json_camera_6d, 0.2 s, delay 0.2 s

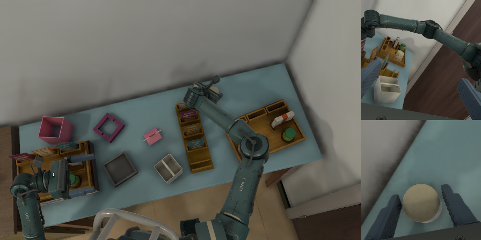R 140 -119 1306, 44 -18 88, 78 55 -28, 58. L -281 165 976, 98 -18 7, 18 75 -64, 110. Base. Camera 1236, -7 -35 -93
{"right": {"position": [0.140, -0.119, 1.306], "rotation": [0.434, -0.813, -0.388, 0.784, 0.553, -0.283], "gripper": 0.058}, "left": {"position": [-0.281, 0.165, 0.976], "rotation": [-0.066, -0.639, -0.766, 0.181, 0.748, -0.639], "gripper": 0.110}, "base": [0.000, 0.000, 0.000]}

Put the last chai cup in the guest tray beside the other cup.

{"right": {"position": [0.139, -0.117, 1.313], "rotation": [0.435, -0.814, -0.385, 0.783, 0.553, -0.284], "gripper": 0.055}, "left": {"position": [-0.281, 0.165, 0.976], "rotation": [-0.066, -0.639, -0.767, 0.181, 0.748, -0.639], "gripper": 0.110}, "base": [0.000, 0.000, 0.000]}
